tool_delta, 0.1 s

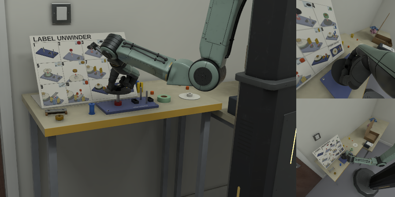R -104 446 1482, -27 93 27, 68 -1 74, 8, tips 23 37 128, 24 74 130, 8 54 76, -14 52 67. Base. Camera 1372, 1 31 95, 100 -4 0

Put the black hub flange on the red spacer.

R494500516500500500492t501513494i503486493m500500500r500500500 B500500500
